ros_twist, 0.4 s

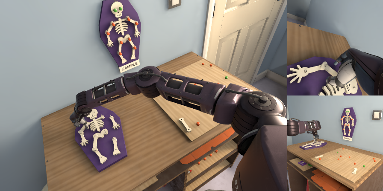R 681 -311 37, -4 1 -100, 96 -27 -4, 25, tips 13 13 104, 12 64 105, 6 37 61, -8 34 54, -18 33 49. Base. Camera 270 109 640, 16 -70 -69, -99 -10 -13

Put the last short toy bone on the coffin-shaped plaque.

twist: {linear: {x: -0.004, y: -0.004, z: 0.044}, angular: {x: 0.01, y: 0.00, z: 0.01}}
gripper: {position: 0.024}
thumb: {thumb_x: 0.000, thumb_y: 0.003, thumb_z: -0.001}
index: {index_x: 0.000, index_y: 0.000, index_z: 0.000}
middle: {middle_x: 0.000, middle_y: 0.000, middle_z: 0.000}
ring: {ring_x: 0.000, ring_y: 0.000, ring_z: 0.000}
little: {little_x: 0.000, little_y: 0.000, little_z: 0.000}
cmd_vel: {linear: {x: 0.000, y: 0.000}, angular: {z: 0.000}}
